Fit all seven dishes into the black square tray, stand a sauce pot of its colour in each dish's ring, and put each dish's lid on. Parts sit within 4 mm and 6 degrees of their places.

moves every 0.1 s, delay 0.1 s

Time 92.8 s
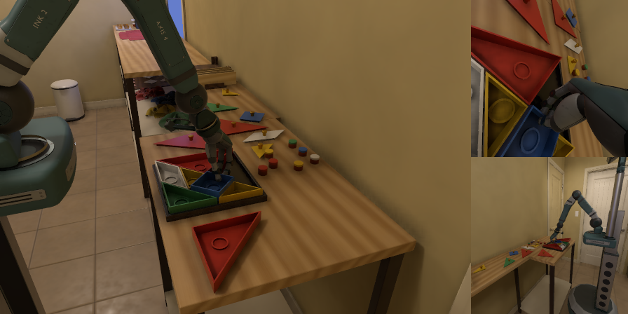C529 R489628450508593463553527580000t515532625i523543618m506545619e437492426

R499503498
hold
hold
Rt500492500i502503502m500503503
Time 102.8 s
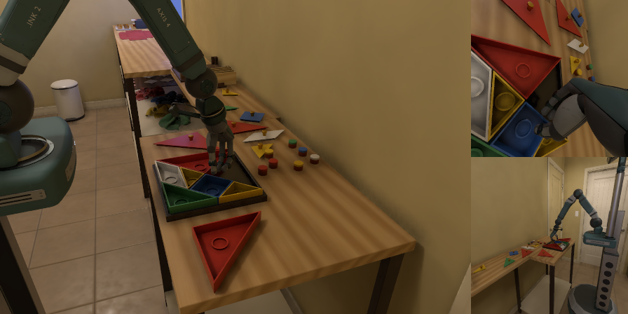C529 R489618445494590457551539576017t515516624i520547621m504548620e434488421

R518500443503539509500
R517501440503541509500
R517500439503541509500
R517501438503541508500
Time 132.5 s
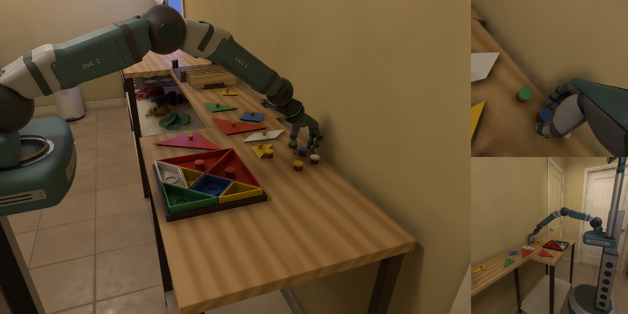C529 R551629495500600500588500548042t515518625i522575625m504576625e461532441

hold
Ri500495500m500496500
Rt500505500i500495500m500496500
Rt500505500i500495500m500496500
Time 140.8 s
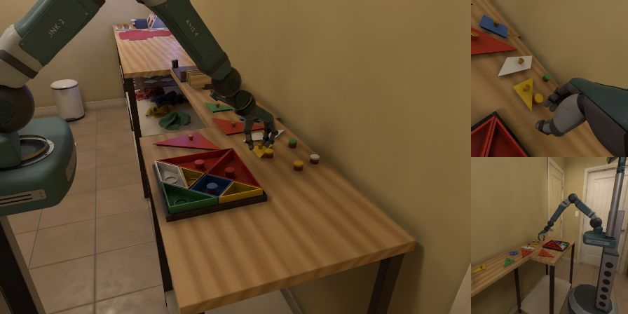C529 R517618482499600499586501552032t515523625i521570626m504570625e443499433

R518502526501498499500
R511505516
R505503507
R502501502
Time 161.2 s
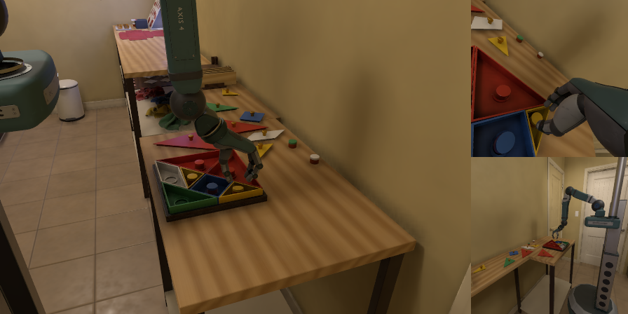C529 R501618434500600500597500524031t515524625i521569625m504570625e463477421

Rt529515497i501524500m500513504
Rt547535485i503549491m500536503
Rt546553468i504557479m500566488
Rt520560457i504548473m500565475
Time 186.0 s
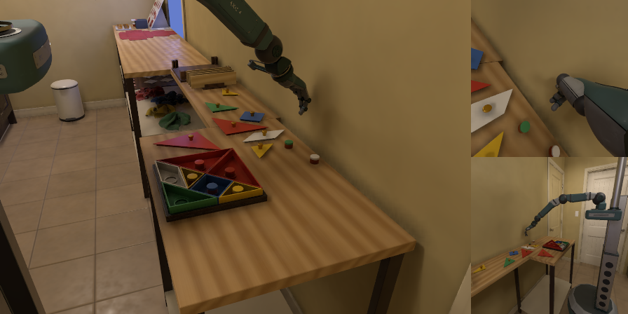C529 R542604509500600500583500555000t530592580i512591627m501575625e461500450

Rt493427540
Rt493425541
Rt493429541
Rt491425541
R500505500t494427541e500504500
R500513500t492426541m501500501e500513500
R500521500t492425541e500520500
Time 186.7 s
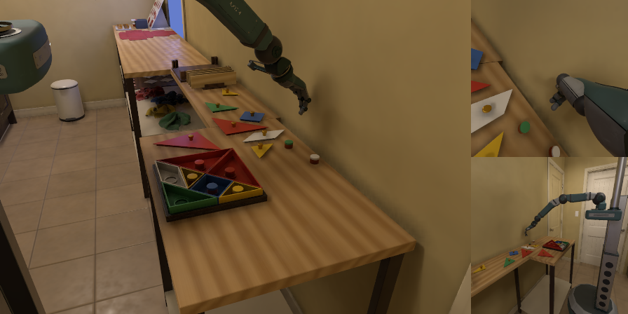C529 R542606509500600500583500555000t531592580i512590627m501575625e461503450

R500525500t491423541e500524500
R500524500t494425541e500524500
R500522500t493427541e500522500
R500518500t493426541i504491502e500518500
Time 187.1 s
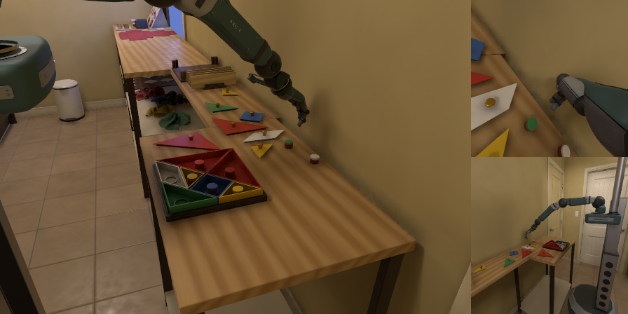C529 R542615509500600500583500555000t530592580i512590627m502575626e461511450

R500511500t493429541e501511500
Rt491425541
R500500499t494427541
Rt492426541
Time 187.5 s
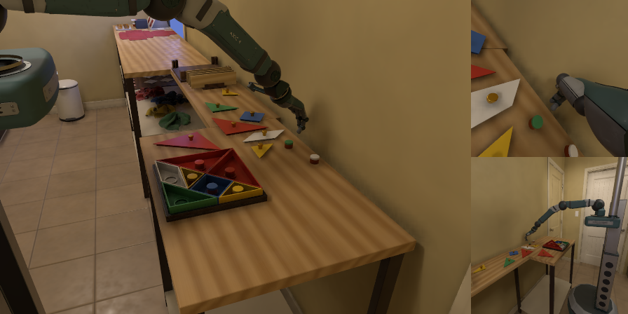C529 R542620509500600500583500555000t531592580i511591627m502575626e461516450

Rt492425542
Rt494427541
Rt492427541
Rt492425542
Rt494427541
Rt492427541
Rt494426542
Rt494427541
Rt491424542
Rt491425542
Rt492427541
Rt493430541
Rt494427542
Rt493426541
Rt491426541
R500502500t494425542
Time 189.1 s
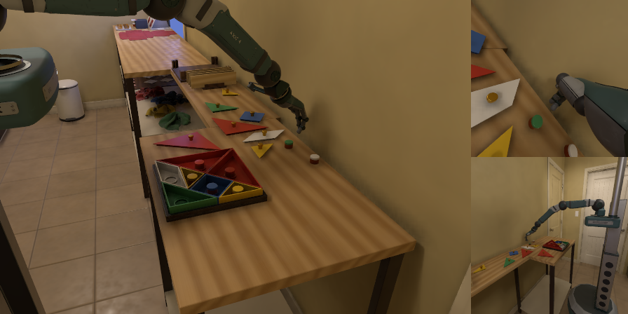C529 R542620509500600500583500555000t531592579i512589627m502575626e461516450

R500511498t493430541
R499521496t491424542
R500524497t492428541
R500521499t494426542
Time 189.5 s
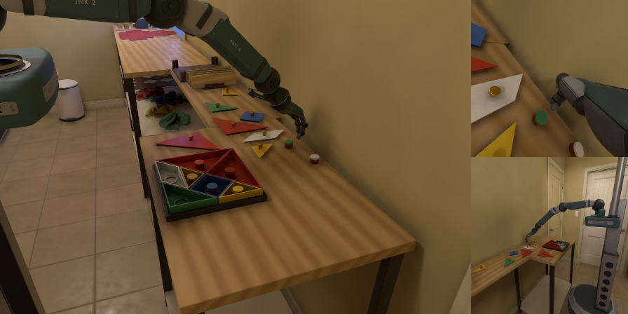C529 R542626508500600500583500555000t531592579i512589627m502575626e461521449

R500512499t494425542
R500504500t491424542
Rt490424542i503492501
Rt492427541
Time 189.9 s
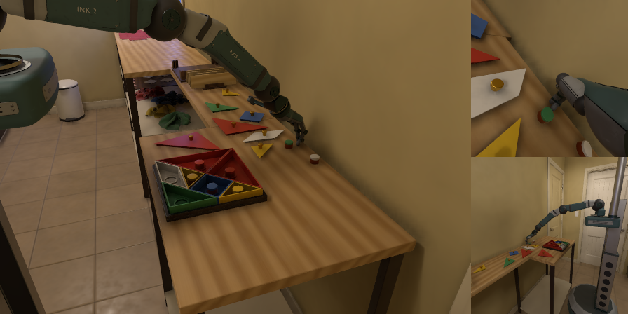C529 R542631508500600500584500555000t531592579i512587628m502575626e460527449

Rt492426542m501501500
Rt494427541
Rt493427542
Rt494426542
Rt494428542
Rt490440543i504513498m502494500
Rt489447542
Rt490447542
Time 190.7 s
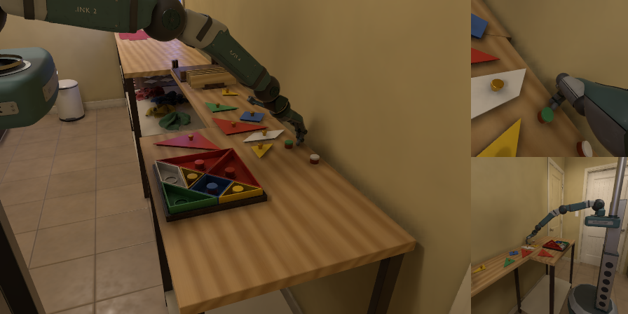C529 R542631508500600500584500555000t531592581i512598626m503572626e460527449

Rt490447540m501494499
Rt490446539m500494499
Rt490446539i504501500m500494500
Rt490446539i504503500m500495500
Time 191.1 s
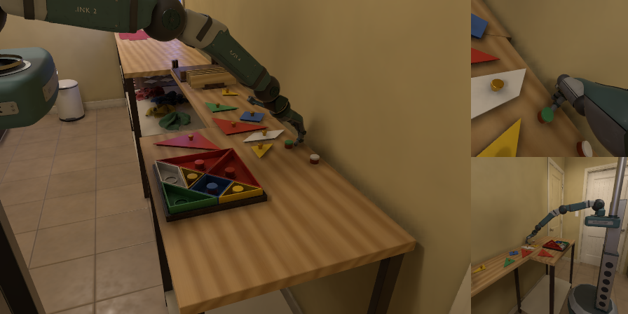C529 R542631508500600500584500555000t531593582i512601624m503566625e460527449

Rt490446539m501495500
Rt490446539m501495500
Rt490446539i505503500m501495500
Rt490446539m501495500
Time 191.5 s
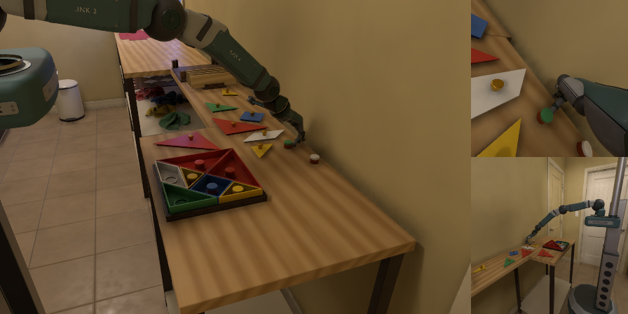C529 R542631508500600500584500555000t531593582i511607622m504560625e460527449

Rt490446539m500495500
Rt490446539m500495500
Rt490446539m500495500
Rt490446539i505499501m500499499
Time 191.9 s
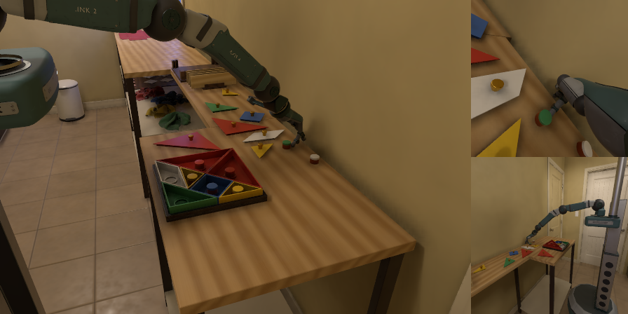C529 R542631508500600500584500555000t530593582i511608622m504554626e460527449

Rt490445539i505498502m500500499
Rt490445539i506496502m500498500
Rt490445539
Rt490445539i506495502
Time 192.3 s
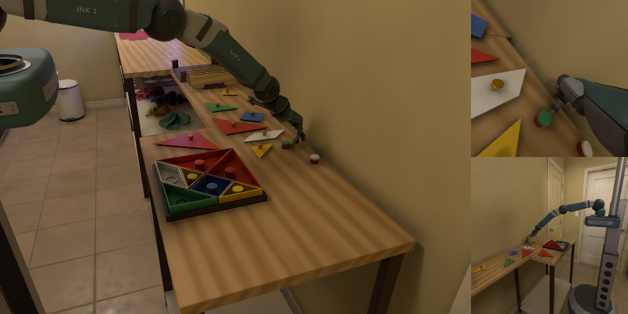C529 R542631508500600500584500555000t530593582i511605623m504552625e460527449

Rt490445539i505495502
Rt491445539
Rt491445539i505497502
Rt491445540
Rt491445540
Rt490445539i506500501
Rt491445539i506499501m500499499
Rt490445540i506497502m500499500
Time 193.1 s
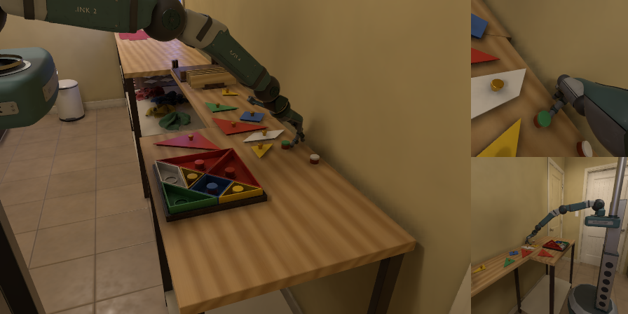C529 R542631508500600500584500555000t530593582i510604623m504551625e460527449

Rt490445539
Rt490445540
Rt490445539
Rt490445539i506496502
Rt490445539
Rt491445539i506499501
Rt491445539i506499501m500499499
Rt491445539
Rt491445540i506498502
Rt491445540
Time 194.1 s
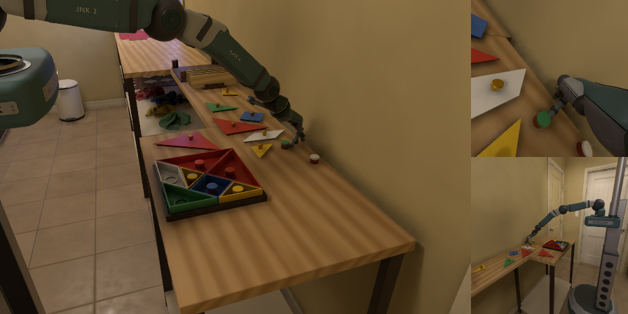C529 R542631508500600500584500555000t530593582i511604623m504549624e460527449

Rt491445539
Rt491445539
Rt491445539
Rt491445540
Rt491445540
Rt491445539
Rt491445539
Rt491445539
Rt491445540
Rt491445540
Rt491445539
Rt491445539
Rt491445539
Rt491445540
Rt491445540
Rt491445539
Rt491445539
Rt491445539
Rt491445540
Rt491445540
R500495499t491445539e500495500
R500487499t491445539e500487500
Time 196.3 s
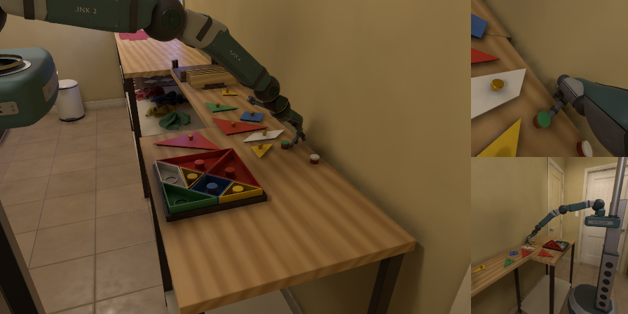C529 R542631508500600500584500555000t530593582i510608622m504549624e460526449

R500480500t491445539e500480500
R499477500t491445540e500476501
R500475500t491445540e500474500
R500478500t491445540e500478500
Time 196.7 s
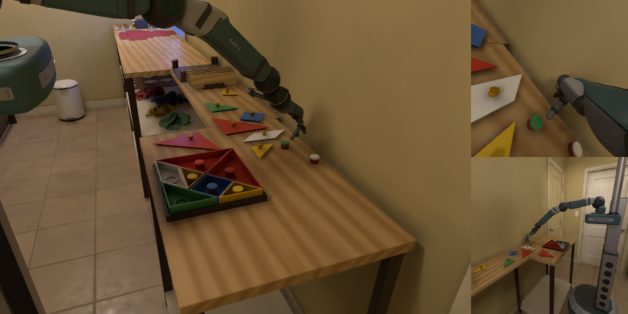C529 R542622508500600500584500555000t530593582i510608622m504549624e460516449

R500484500t491445539e500486500
Rt491445539
Rt491445540
Rt491445540
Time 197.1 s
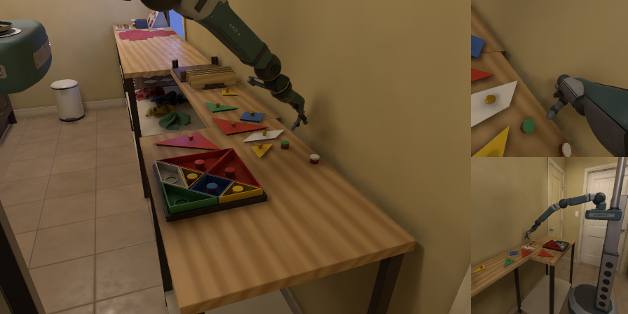C529 R542616508500600500583500555000t530593582i510608622m504549624e460512449

Rt491445540
R500499499t491445539
Rt491445539
Rt491445540
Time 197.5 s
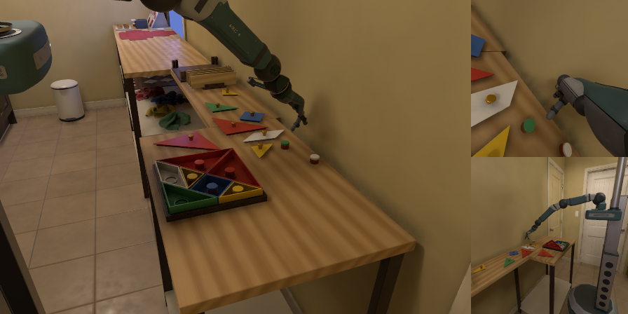C529 R542616508500600500584500555000t530593582i510608622m504549624e460512449

R496500496t491445540
R488500487500501500500t491445540
R479499478t491445539
R471500470500501500500t491445539
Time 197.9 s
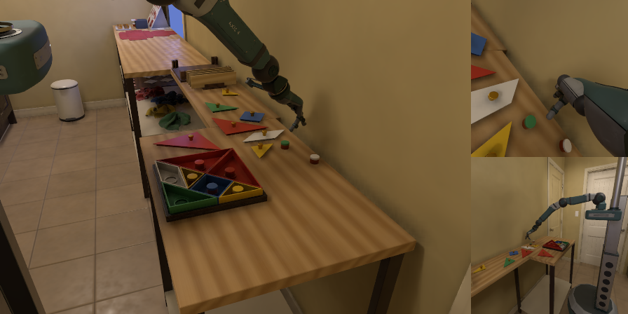C529 R538616504500600500584500554000t530593582i510608622m504549624e461503449

R466500464500502500500t491445540
R464500462500502501500t491445540
R464500461499503501500t491445540
R464501461499503501500t491445539
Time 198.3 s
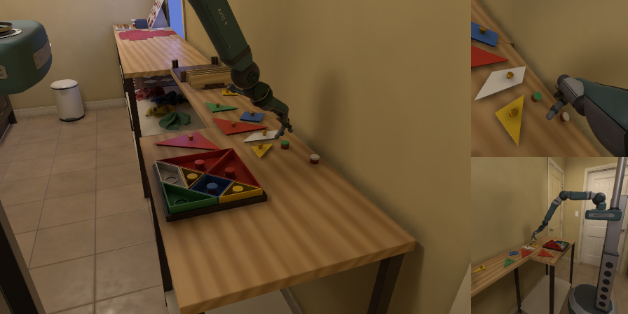C529 R524616488501600501586499552000t530593582i510608622m504549624e462487446

R463501461499503501500t491445539
R463501461500503501500t491445540
R463501460500504501500t491445540
R464501461499504501500t491445539
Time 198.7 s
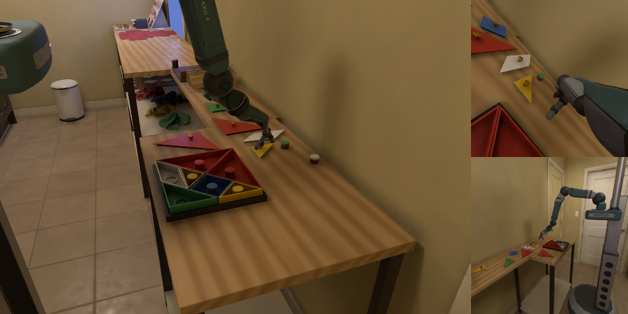C529 R507616471500600501588499547000t530593582i510608622m504549624e462479441

R464500461499504501500t491445539
R463501460500504500500t491445540
R463501460500505500500t491445540
R464501460500505501500t491445539
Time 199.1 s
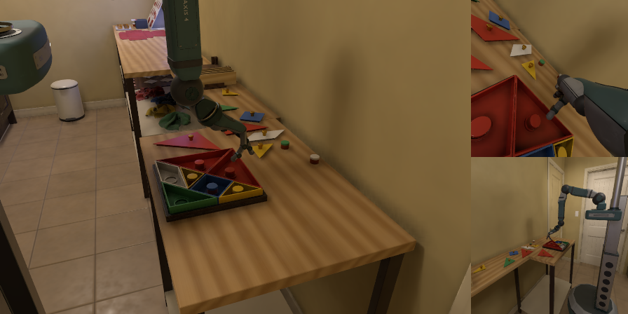C529 R493616456501600501591499542000t530593582i510608622m504549624e463476437

R464501460499506501500t491445539
R463501460500507501500t491445540
R465501462500507500500t491445540
R468501464500507500500t491445539
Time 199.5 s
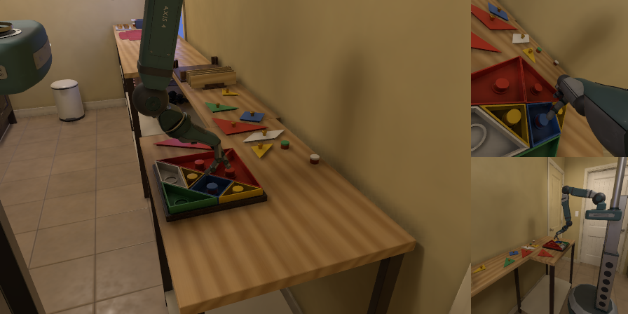C529 R477616439500600501594500534000t530593582i510608622m504549624e466477430

R474504471499506501500t491445539
R484509481499504501500t491445540
R492510490500503500500t491445540
R497505496t491445539
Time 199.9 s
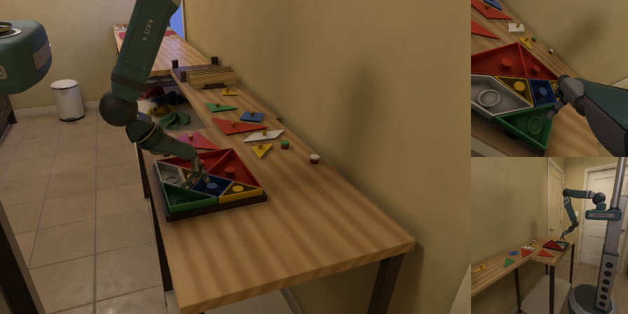C529 R466618426500600500597500525000t530593582i510608622m504549624e470483424

Rt491445539
R500500499t491445540
Rt491445540
Rt491445539
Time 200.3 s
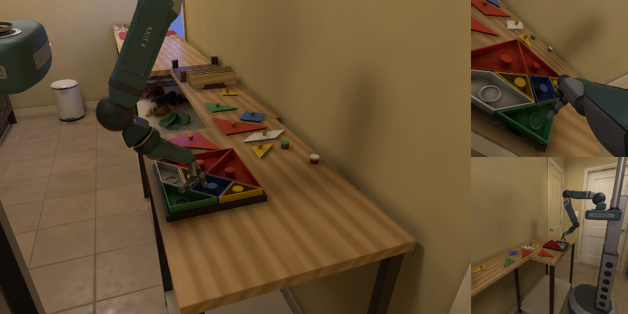C529 R465619425500600500597500524000t530593582i510608622m504549624e471485423

Rt491445539
Rt491445540
Rt491445540
Rt491445539
Rt491445539
Rt491445540
Rt491445540
Rt491445539
Rt491445539
Rt491445540
Rt491445540
Rt491445539
Rt491445539
R500498500t491445540
R500489500t491445540
R500482500t491445539
R500488500t491445539
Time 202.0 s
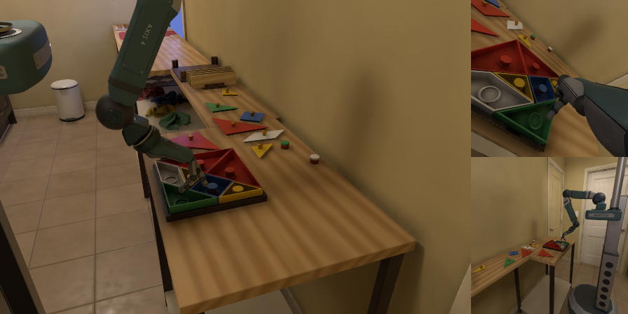C529 R465617425500600500597500524000t530593582i510608622m504549624e470483423

Rt491445540
Rt491445540
Rt491445539
Rt491445539
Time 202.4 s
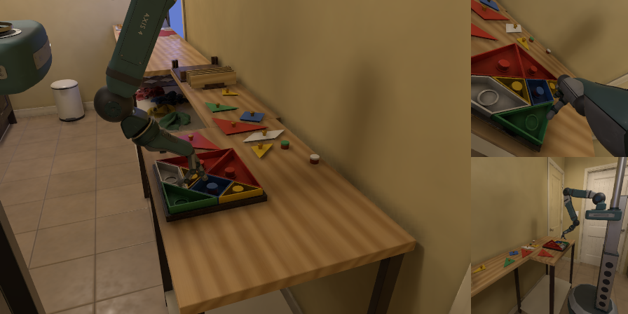C529 R465614425500600500597500524000t530593582i510608622m504549624e469480422

Rt491445539
Rt491445540
Rt491445540
Rt491445539
Rt491445539
Rt491445539
Rt491445540
Rt491445540
Rt491445539
Rt491445539
R505499505500498500500t493447539i506493504m500502501
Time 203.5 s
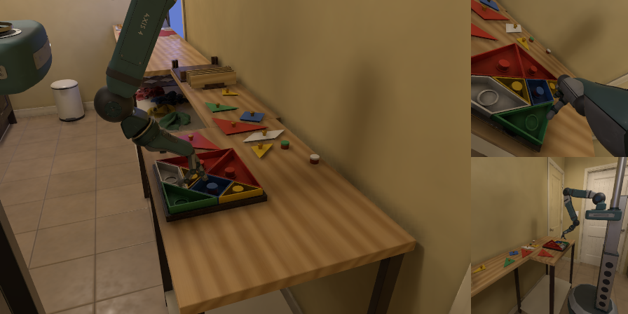C529 R465615425500600500597500524000t530593582i510608622m504549624e469480422

R513498514500496500500t493440539i506485505m500512502
R522497524500494500500t492428540i505478506m500522502
R529496533500493500500t495424539i505478505m500518500
R534495539500492500500t493423541i504483504
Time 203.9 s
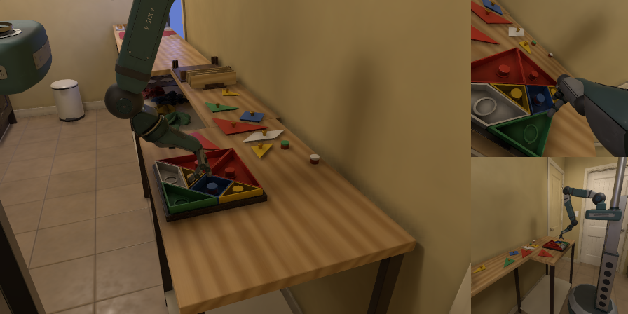C529 R472614433500600500595500531000t530592581i511598625m504563626e466475428

R537495543500492500500t492424541m500509499
R539495544500493500500t491424542
R539495544500494500500t495426542i503490502
R539494544500494500500t493427542
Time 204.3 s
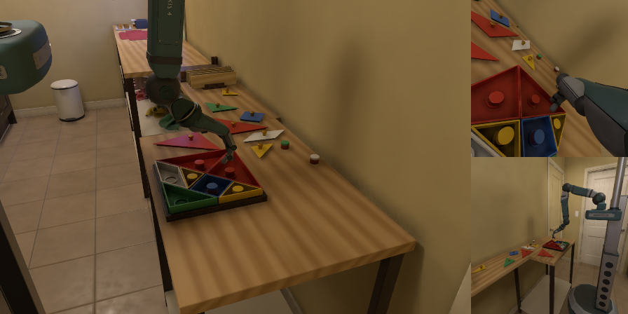C529 R489612451500600500591500541000t530592579i511595626m503572625e462471436

R539494544500495500500t491423542
R538494544501495500500t491423542
R538495545501496499500t492425542m500503501
R539495544501496499500t494430542
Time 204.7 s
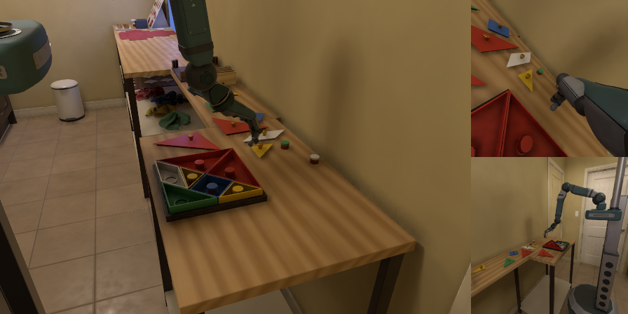C529 R504610468499600500588501548000t530592579i511595626m503573625e460472440

R538495544500496500500t492425542m499503500
R539494543500497500500t492424542m499502500
R539495543501497499500t493428542
R537495541501497499500t493426542i503490502m499501500
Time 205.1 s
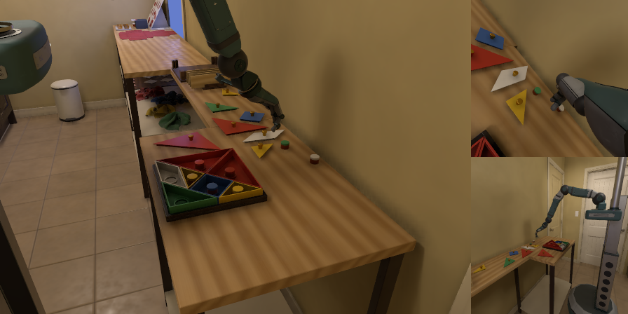C529 R521608488499600499585501553000t530592579i511594626m502574625e460480446

R533496538t495426542
R527496531501498499500t491424542
R521497523t491423543
R513499513t492425542m501500500
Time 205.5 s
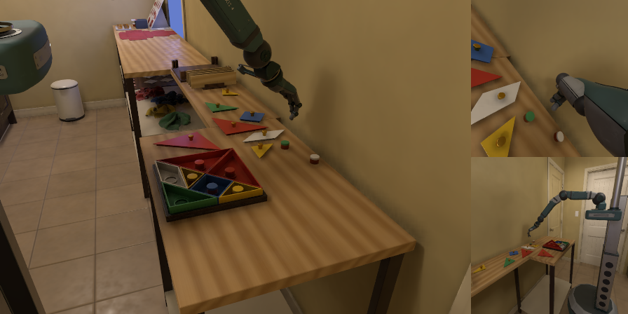C529 R535606505499600499583501556000t530592579i511592627m501575625e460493450

R505500505t495427542
Rt494425543i503491502
Rt493429542
Rt493428542
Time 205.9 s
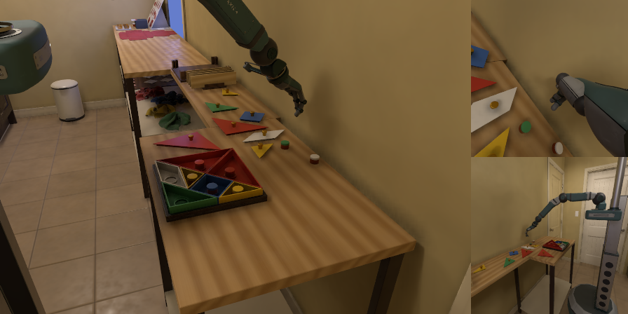C529 R539605508500600500583500556000t531592579i511592627m501575625e460497450

Rt494427542
R500500500t494426542
Rt491423543
R500501500t492426542
R500506500t494427542m501501500e500506500
R500515500t491425542e500515500
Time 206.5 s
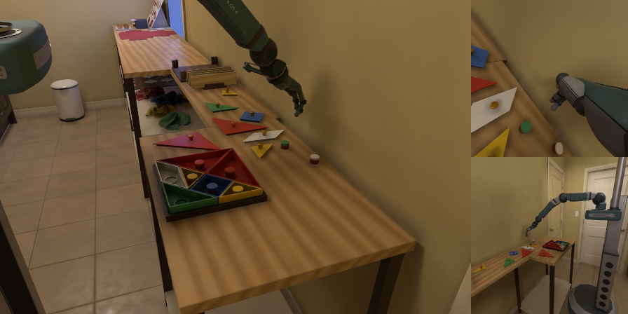C529 R539606508500600500583500556000t531592579i511592627m501575625e460499450

R500522500t493428542e500522500
R500525500t492426542e500525500
R500525500t491425543e500525500
R500522500t495427542e500522500
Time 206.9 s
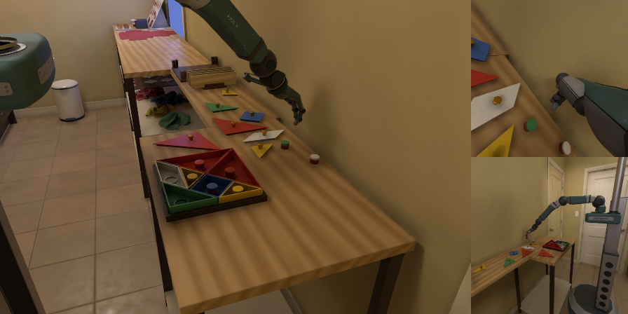C529 R539614508500600500583500556000t531592579i511592627m502575625e460506450

R500515500t493428542e500516500
R500507500t492426542e500508500
Rt494425543
Rt492429542
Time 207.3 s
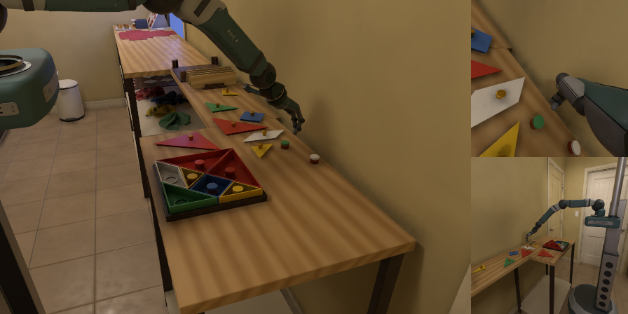C529 R539621508500600500583500556000t531592579i511592627m502575625e460513450

Rt493428542
Rt491424542
Rt493429542
Rt493429542
Rt494427542
Rt493427542
Rt491424542
Rt494426542
Rt491424542
Rt493429543
Rt492426542
Rt493428542
Rt492426543
Rt494425543
Rt494427542
R500501499t494425542
R500509497t491426542
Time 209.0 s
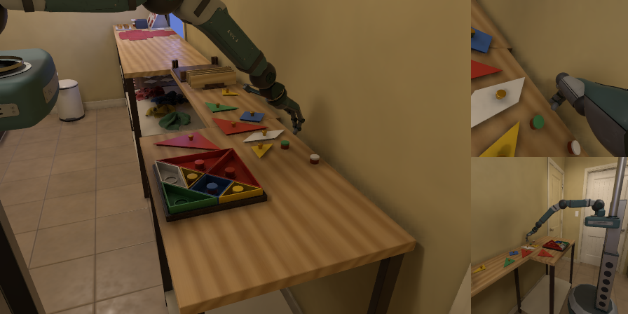C529 R539621508500600500583500556000t531591578i511591627m502575625e460513450

R500518495t494428542
R500521496t491425542
R500519498t493428542
R500512499t492426542
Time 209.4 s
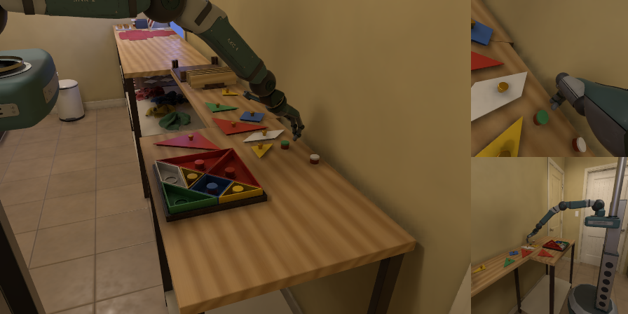C529 R539628507500600500583500556000t531591578i511590627m502575625e460519450

Rt494426542
Rt494426542
Rt491426542
Rt491425542i503493501
Rt492425543
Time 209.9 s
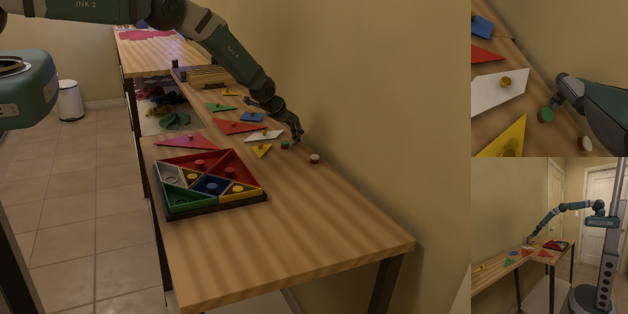C529 R539631507500600500583500556000t531591578i512590627m502575625e460522450

Rt494426542
Rt491426543
Rt491425542i503494501m501500500
Rt490444543i504515497m502496501
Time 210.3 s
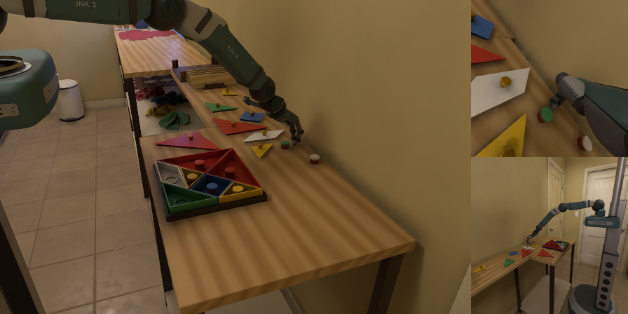C529 R539631507500600500583500556000t531591578i512587628m502576625e460522450

Rt489448543
Rt489448542i504513497m502495500
Rt489447541m501494500
Rt489447540m501494500
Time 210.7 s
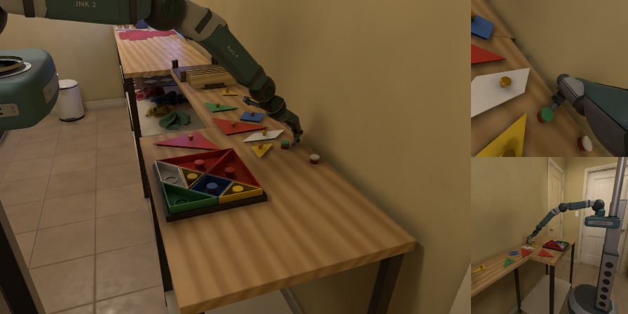C529 R539631507500600500583500556000t532593581i512601625m503571626e460522450

Rt489446540i504504500m501494500
Rt489446539i505506499m501494499
Rt489446539m500494499
Rt490446539i505502500m500494500
